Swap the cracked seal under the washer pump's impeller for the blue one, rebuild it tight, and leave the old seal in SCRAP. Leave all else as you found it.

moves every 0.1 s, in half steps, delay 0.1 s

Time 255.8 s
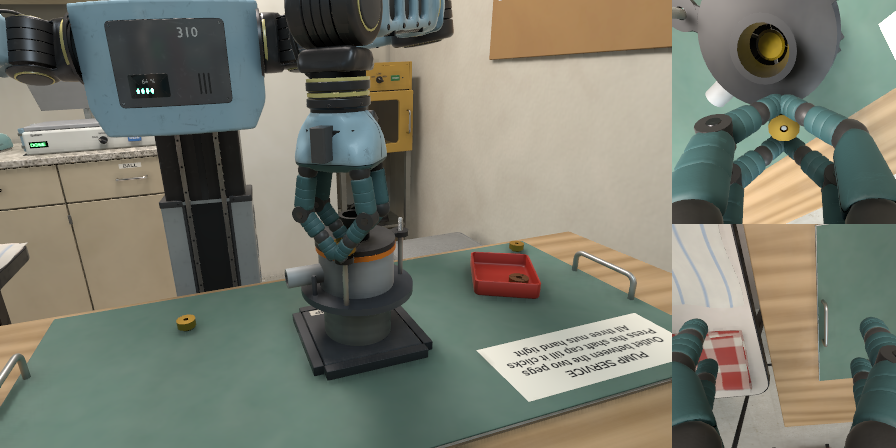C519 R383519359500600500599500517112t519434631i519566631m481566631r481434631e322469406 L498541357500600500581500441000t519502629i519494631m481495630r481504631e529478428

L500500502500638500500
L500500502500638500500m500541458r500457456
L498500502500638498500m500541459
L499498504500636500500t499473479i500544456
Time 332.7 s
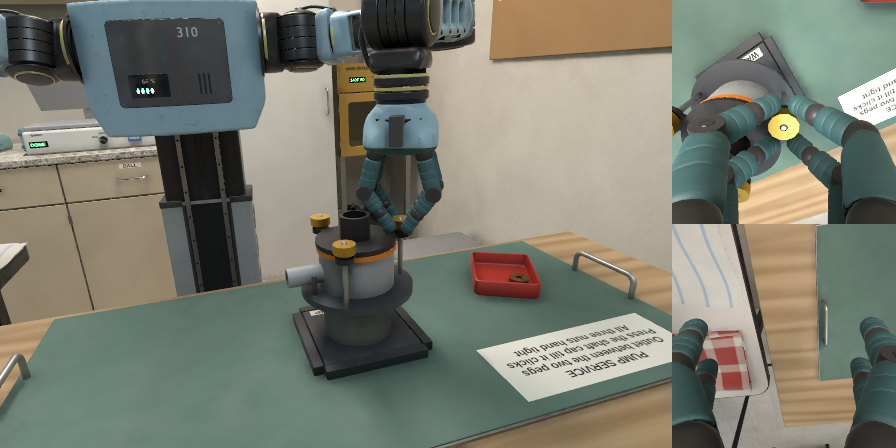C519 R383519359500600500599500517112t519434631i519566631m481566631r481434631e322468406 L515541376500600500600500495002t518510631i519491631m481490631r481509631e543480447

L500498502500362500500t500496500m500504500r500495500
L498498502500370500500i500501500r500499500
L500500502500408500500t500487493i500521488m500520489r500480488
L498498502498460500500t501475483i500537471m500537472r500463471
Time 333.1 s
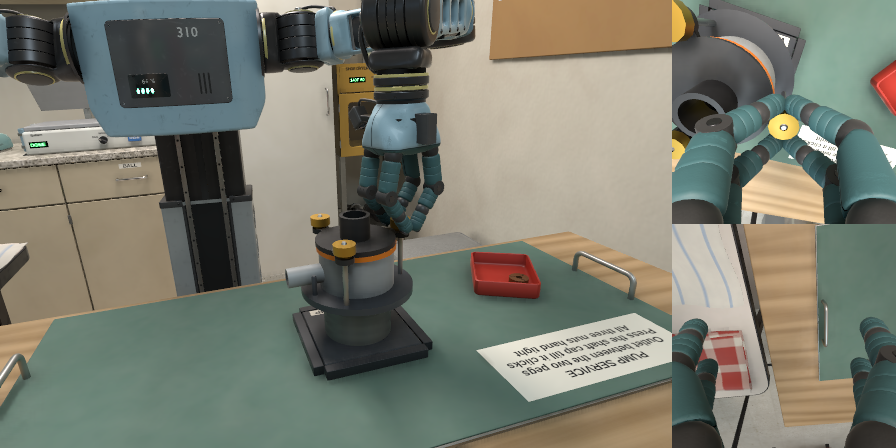C519 R383519359500600500599500517112t519434631i519566631m481566631r481434631e322468406 L515541376500600500573500568000t518507631i519494632m481493631r481506631e543479447

L498498502498532500500t501467475i500545455m500544457r500456456
L498498502500588500500t500473481i500540465m500540466r500461466
L500498502500624500500t500478486i500535472m500534474r500466473
L500498502500634500500t500475483i500539467m500537469r500463468e497498494
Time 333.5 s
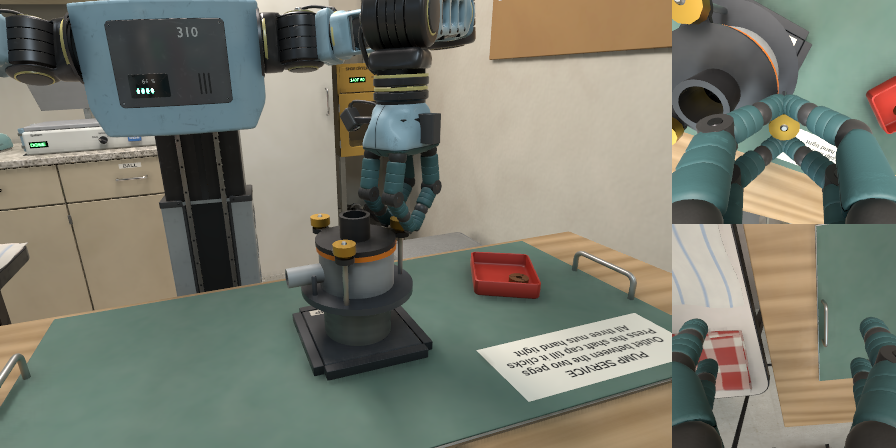C519 R383519359500600500599500517112t519434631i519566631m481566631r481434631e322468406 L515541376500600500580500560000t519504629i519495631m481495630r481504630e543480447

L498498502500638500500t500474481i500541462m500539464r500461463
L498498502500638500500t499472478i500543456m500542459r500458458
L498498502500638500500
L498498502500638500500i500544455
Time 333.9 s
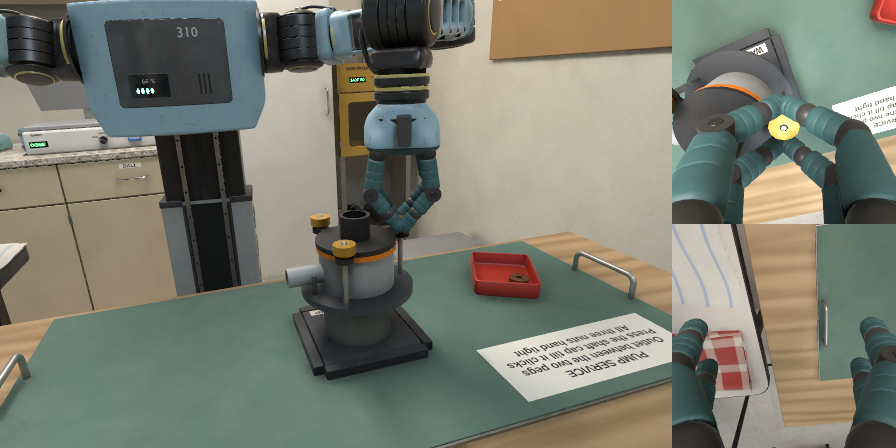C519 R383519359500600500599500517112t519434631i519566631m481566631r481434631e322468406 L515541376500600500596500472000t519502628i519495631m481496630r481504630e543480447

L498498502500638498500t500472479e497498494
L498500502500638498500m500542458r500457457
L498498502500638500500
L499500504500638500500
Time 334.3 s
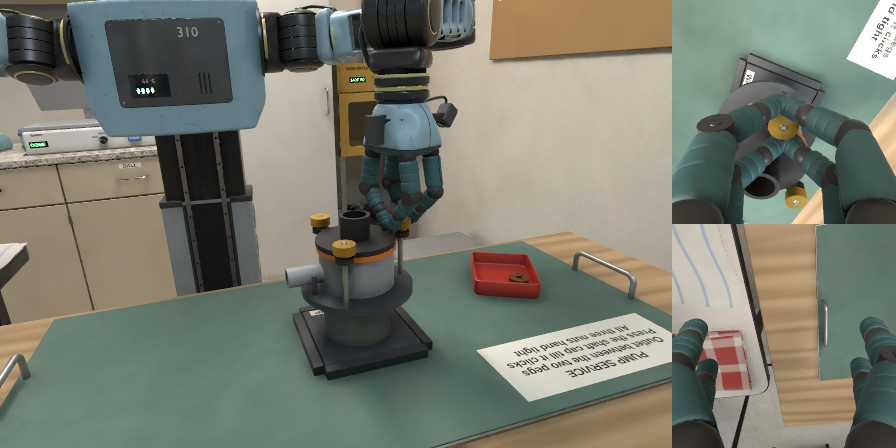C519 R383519359500600500599500517112t519434631i519566631m481566631r481434631e322468406 L515541376500600500544500410000t519502628i519495632m481495630r481504630e543480447

L500500502500638500500
L500498502500638500500
L500498502500638500500e497494496
L498498502500638500500
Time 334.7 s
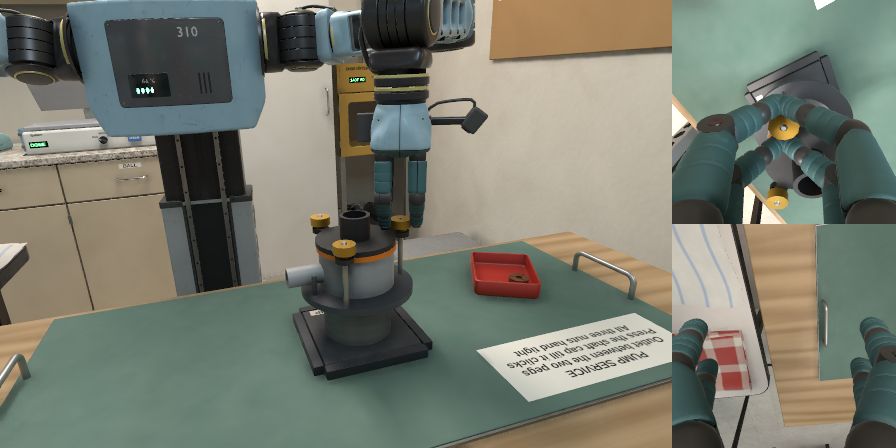C519 R383519359500600500599500517112t519434631i519566631m481566631r481434631e322468406 L515541376500600501463501407000t519502628i519495632m481495630r481504630e543480447

L500498502498638500500
L500500502498638500500
L500500502500636500500
L500498502500638500500
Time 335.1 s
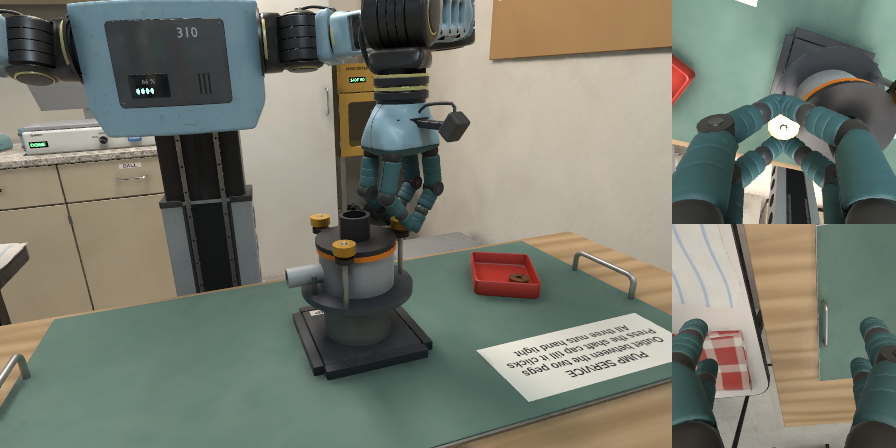C519 R383519359500600500599500517112t519434631i519566631m481566631r481434631e322468406 L515541376500600500406500465000t519502628i519495632m481495630r481504630e543480447

L500498502500638500500
L500500502500638500500e500500500
L498500502500638500500
L498498502500638500500
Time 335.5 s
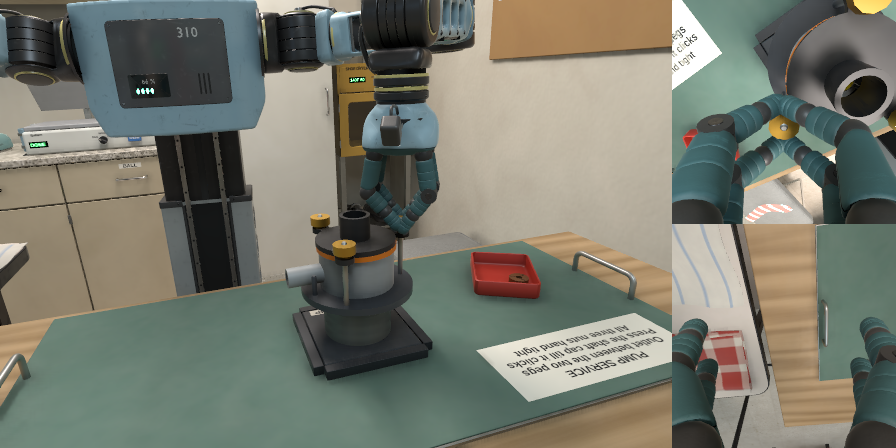C519 R383519359500600500599500517112t519434631i519566631m481566631r481434631e322468406 L515541376500600500411500546000t519502628i519495632m481495630r481504630e543481447

L498498502500638500500
L500498502500638500500e497498496
L500500502500638500500
L498498502500630500500t500473480i500545455m500542459r500457458
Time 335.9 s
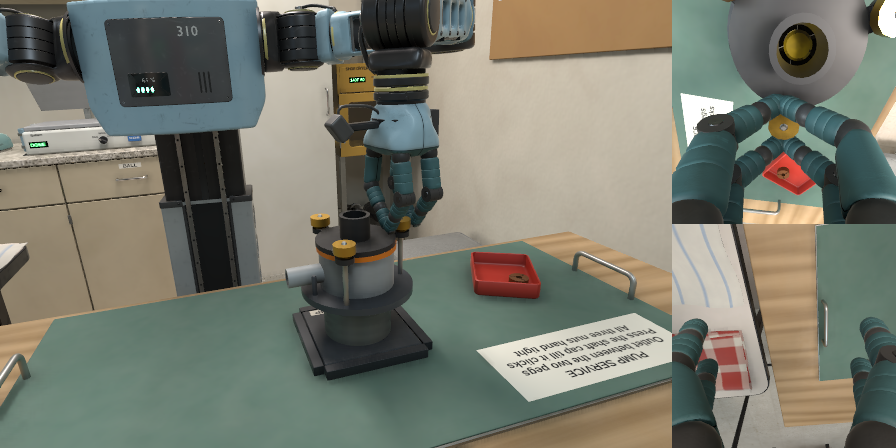C519 R383519359500600500599500517112t519434631i519566631m481566631r481434631e322468406 L515541376500600500465500594000t519502628i519494632m481495630r481504630e543481447

L498498502500590500500t500481487i500537469m500534472r500466471
L500498502500546500500t500497498i500514490m500512492r500488491
Lt499510503i500494499m500493500r500507500
Lt499511503i500492500m500491501r500509501
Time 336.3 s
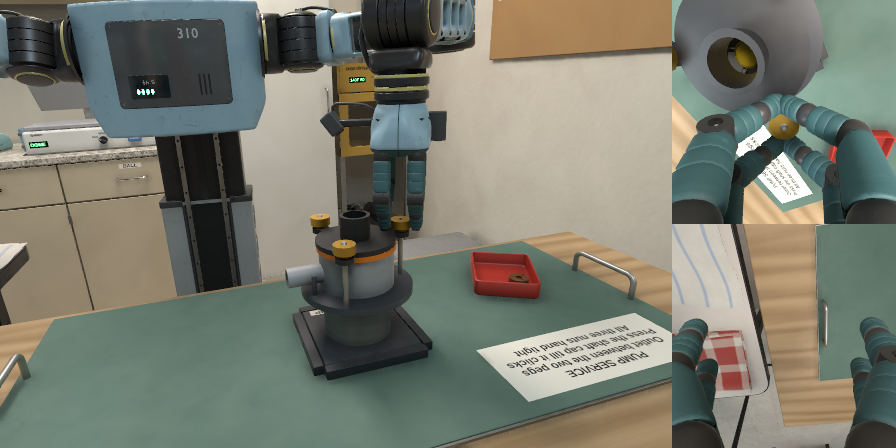C519 R383519359500600500599500517112t519434631i519566631m481566631r481434631e322469406 L515541376500600500524500597000t519504628i519494631m481495630r481505630e543481447

hold
hold
hold
L498500502i500499500
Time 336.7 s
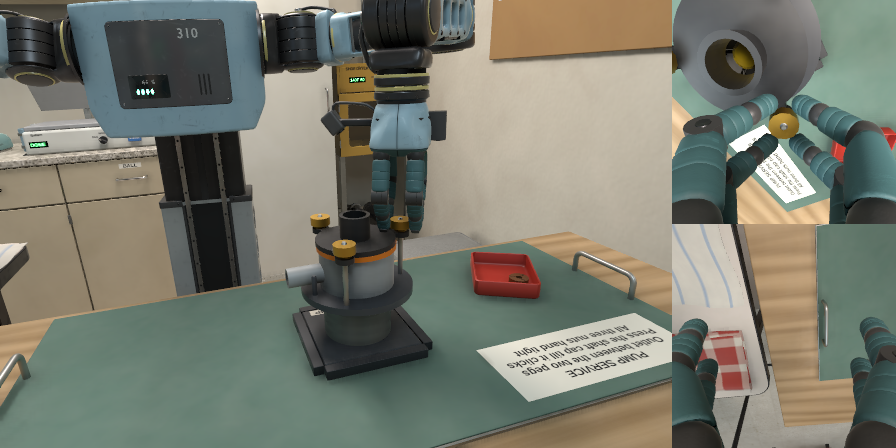C519 R383519359500600500599500517112t519434631i519566631m481566631r481434631e322469406 L515541376500600500525500597011t518514631i519486631m481486631r481513631e543481447

Lr500501500
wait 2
L498498502500456500500
L500498502500410500500
L500498502500376500500e497494494
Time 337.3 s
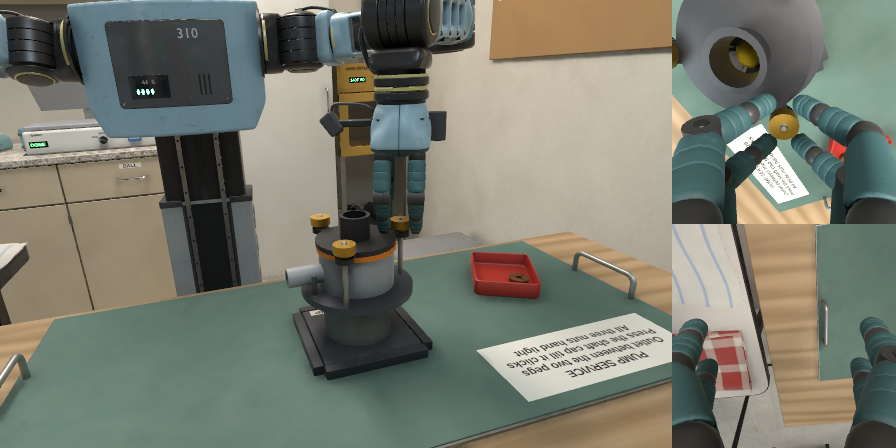C519 R383519359500600500599500517112t519434631i519566631m481566631r481434631e322469406 L515541376500600500503500600012t518514631i519486631m481486631r481514631e543481447

L500500502500368500500
L498500502498366500500
L498500502498366500500
L498498502500364500500
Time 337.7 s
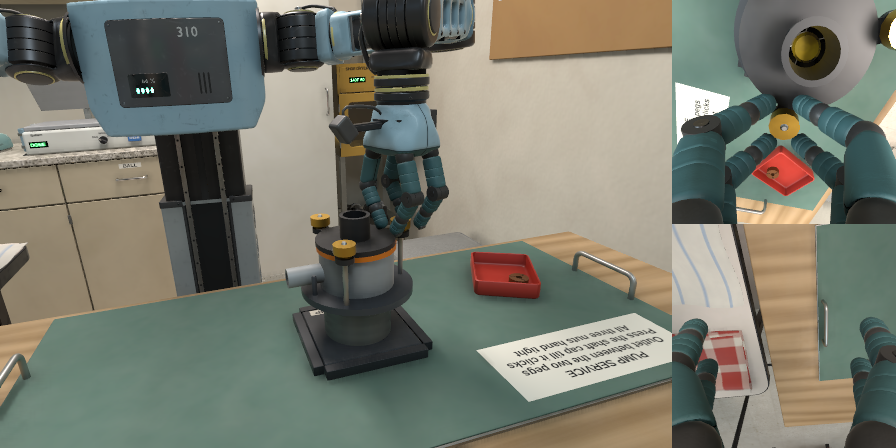C519 R383519359500600500599500517112t519434631i519566631m481566631r481434631e322468406 L515541376500600500430500571012t518514631i519486631m481486631r481514631e543481447

L498498502500364500500
L498498502500364500500e497494496
L498498502500366500500t500495500i500506500m500505500r500495500
L498500502500366500500
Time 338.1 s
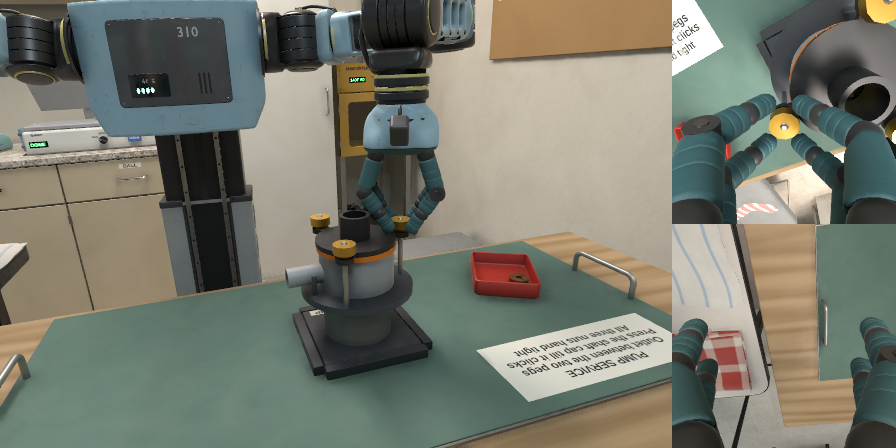C519 R383519359500600500599500517112t519434631i519566631m481566631r481434631e322468406 L515541376500600500400500497010t518513631i519487631m481487631r481513631e543480447

L500498502500366500500t500495500i500506500m500505500r500495500
L500500502500364500500t500495500i500506500m500505500r500494500
L500498502500364500500t500495500m500505500r500494500
L498500502500366500500t501494497i500511495m500510495r500490495e497492496
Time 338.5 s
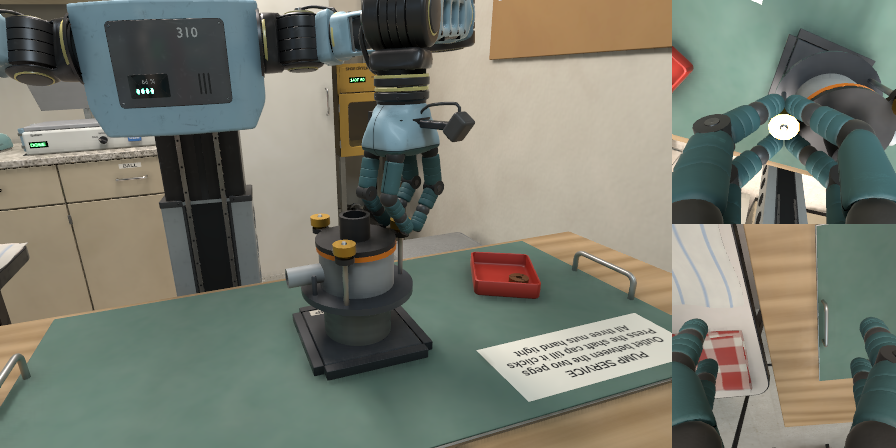C519 R383519359500600500599500517112t519434631i519566631m481566631r481434631e322468406 L515541376500600500434500425000t518507631i519493632m481492631r481507632e543481447

L498498502500374498500t501480488i500530480m500530481r500471481
L498498502500410498500t500469478i500543461m500543462r500458462
L498498502500460500500t500467475i500545455m500544457r500457457
L498498502500530500500t500468476
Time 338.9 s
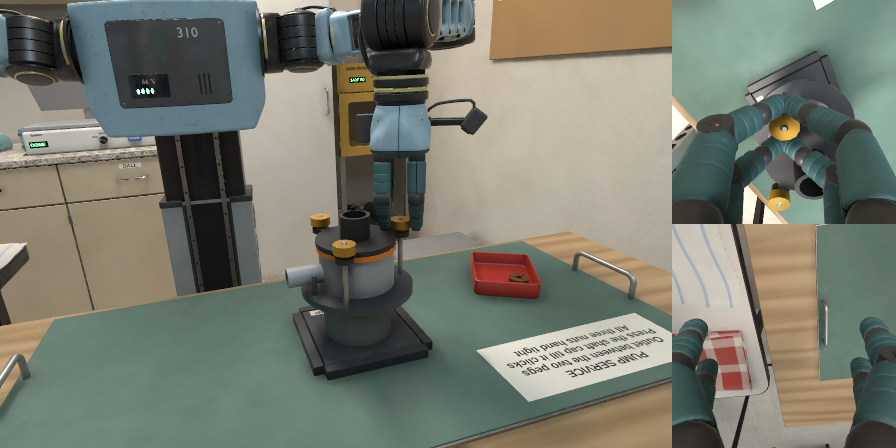C519 R383519359500600500599500517112t519434631i519566631m481566631r481434631e322468406 L515541376500600500486500401000t519505630i519496631m481495630r481504630e543480447

L500498502500586500500t500469476
L500498502500620500500
L500498502500632500500t499471478m500542458r500458458
L500498502500634500500
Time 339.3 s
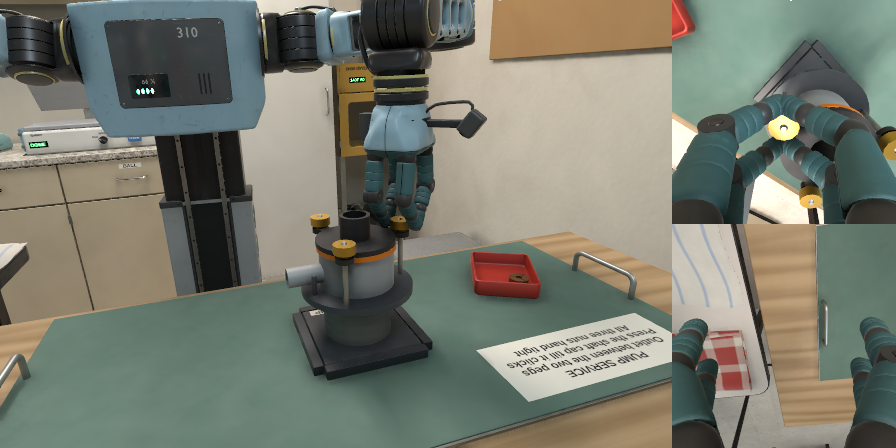C519 R382519359500600500599500517112t519434631i519566631m481566631r481434631e322468406 L515541376500600500432500426000t519502628i519495631m481496630r481503630e543480447

L500498502500636500500
L500498502500636500500e500498500
L500498502500636500500
L498500502500634500500
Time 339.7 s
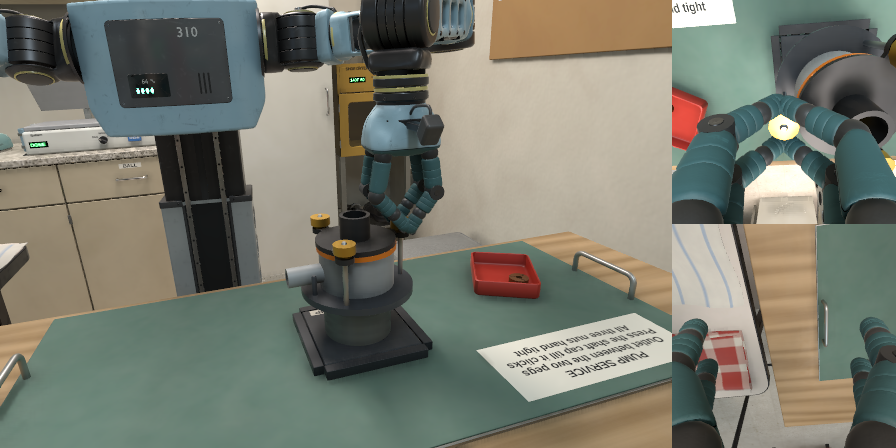C519 R383519359500600500599500517112t519434631i519566631m481566631r481434631e322468406 L515541376500600500400500500000t519502628i519494632m481496630r481504630e543481447

L498500502500634500500
L500498502500634500500
L500498502500636500500e497498496
L500498502500636500500
